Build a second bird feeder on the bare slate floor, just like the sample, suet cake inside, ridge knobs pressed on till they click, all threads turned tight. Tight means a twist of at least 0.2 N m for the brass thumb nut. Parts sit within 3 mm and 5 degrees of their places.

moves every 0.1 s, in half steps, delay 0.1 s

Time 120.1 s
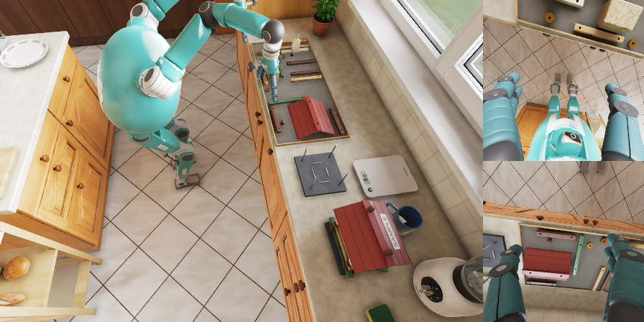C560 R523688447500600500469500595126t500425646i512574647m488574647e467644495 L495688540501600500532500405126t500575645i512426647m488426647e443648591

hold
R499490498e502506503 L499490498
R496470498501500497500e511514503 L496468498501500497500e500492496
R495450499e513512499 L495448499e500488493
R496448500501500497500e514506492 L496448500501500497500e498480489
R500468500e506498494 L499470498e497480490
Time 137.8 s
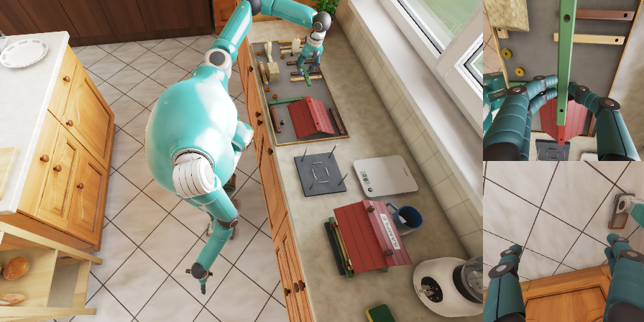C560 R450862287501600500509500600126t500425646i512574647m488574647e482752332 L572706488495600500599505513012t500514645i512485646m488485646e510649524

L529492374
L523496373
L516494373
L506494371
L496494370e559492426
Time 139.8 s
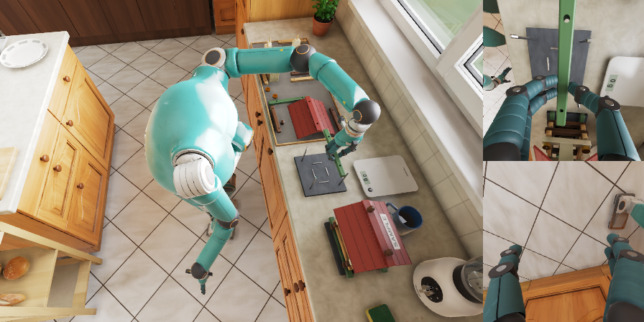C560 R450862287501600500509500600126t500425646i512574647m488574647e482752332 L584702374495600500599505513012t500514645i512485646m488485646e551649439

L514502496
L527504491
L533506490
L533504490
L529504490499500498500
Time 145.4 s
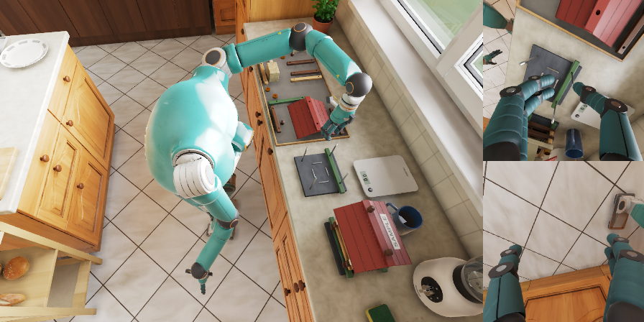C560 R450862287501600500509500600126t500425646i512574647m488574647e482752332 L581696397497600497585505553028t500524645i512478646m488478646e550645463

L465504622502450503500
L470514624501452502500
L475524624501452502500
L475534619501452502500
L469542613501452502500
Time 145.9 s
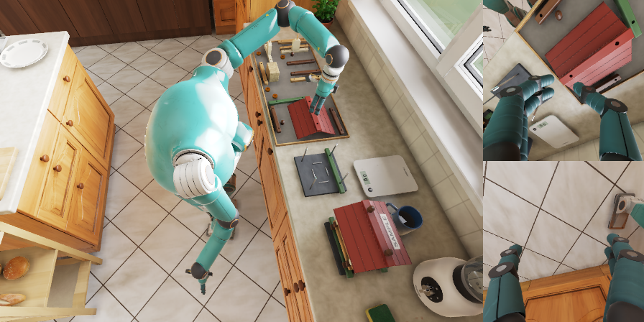C560 R450862287501600500509500600126t500425646i512574647m488574647e482753332 L573699431498600495552505585028t500524645i512478646m488478646e538642495

L455548605501452502500
L442554594503452501500
L429556585503452501500
L423556578501452502500
L426552571501456502500
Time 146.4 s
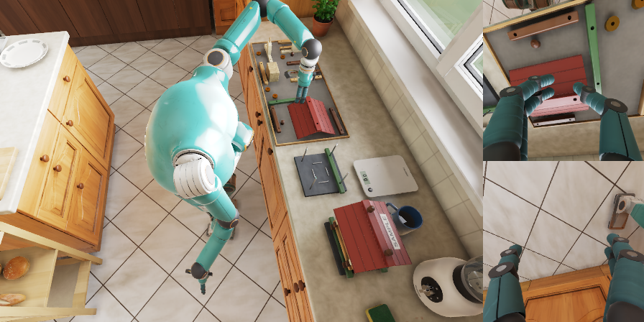C560 R450862287501600500509500600126t500425646i512574647m488574647e482753332 L559713457500600496509504599028t500524645i512478646m488478646e518646518

L434548562501462502500
L447536547501474502500
L464526533500486500500
L482514517500494500500
L494504506
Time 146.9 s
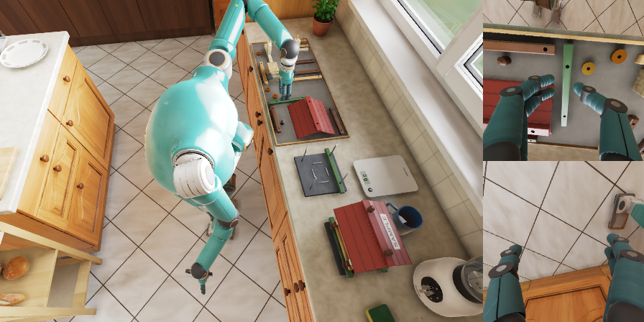C560 R450862287501600500509500600126t500425646i512574647m488574647e482753332 L545723471501600496483504599028t500524645i512478646m488478646e498648529

hold
hold
hold
L505518501
L509534504
L508538502
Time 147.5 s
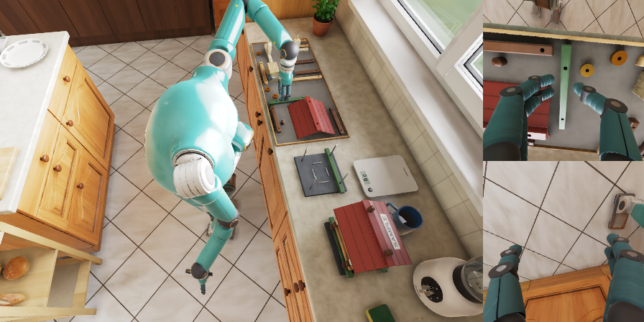C560 R450862287501600500509500600126t500425646i512574647m488574647e482753332 L545726471500600496483504599028t500524645i512478646m488478646e498648529

L505534501
L501528502
L500520500
L499510498
hold
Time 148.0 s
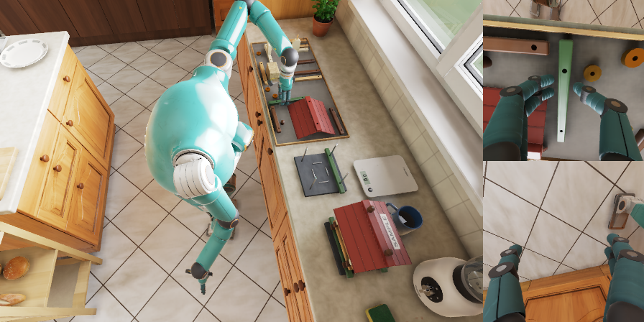C560 R450862287501600500509500600126t500425646i512574647m488574647e482753332 L546733472500600496483504598028t500524645i512478646m488478646e501651528

hold
Lt500496500i500503500m500503500
Lt500495500i500504500m500504500
Lt500495500m500504500
Lt500495500i500504500m500504500
Lt500495500i500504500m500504500
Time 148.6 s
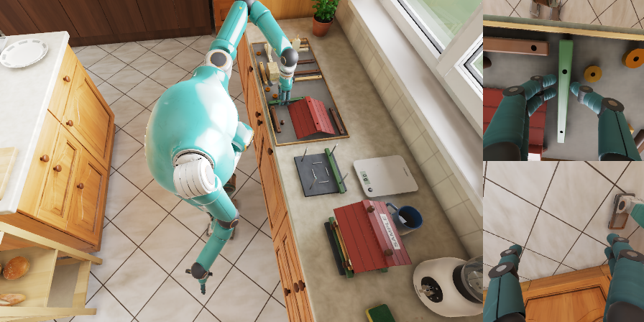C560 R450862287501600500509500600126t500425646i512574647m488574647e482753332 L546734472500600496483504599020t500519645i512481646m488482646e501651528

Lt500495500i500504500m500504500
Lt500500499i500504500m500504500
Lt500495498i500503499m500503499
Lt500485493i500510496m500510496
Lt500476488i500516493m500516493
L500496500t500475487i500518492m500518492
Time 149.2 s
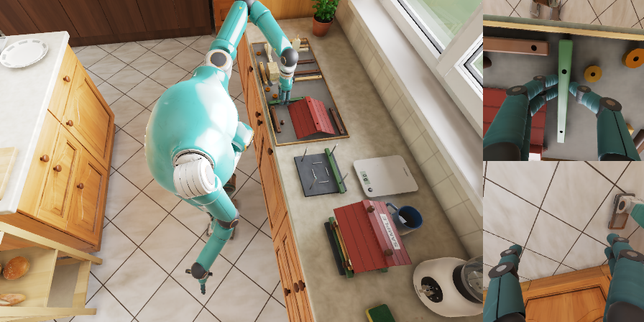C560 R450862287501600500509500600126t500425646i512574647m488574647e482753332 L546733472500600496483504599013t500516645i512485646m488485646e501651528

L500480500t500476488
L500456500
L502428496
L508406490500502500500
L528400472500516500500e521474485
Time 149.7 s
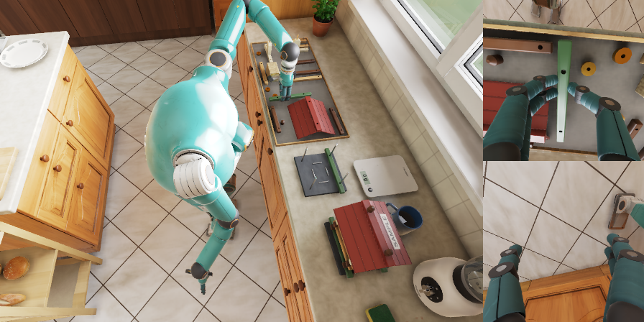C560 R450862287501600500509500600126t500425646i512574647m488574647e482753332 L546724471501600496483504599012t500514644i512485646m488485646e498649529

L547404449500536500500
L567424424500552500500
L577450409500560500500
L574462397500562500500e611484421
L563468389500562500500
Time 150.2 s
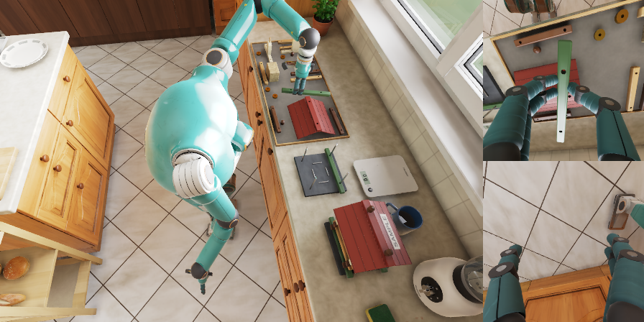C560 R450862287500600500509500600126t500425646i512574647m488574647e482752332 L559702456499600496519504598012t500514644i512485646m488485646e516643518

L549476381499562498500
L536478375498562497500
L518488372499564498500
L502494369499564498500
L489502370499562498500
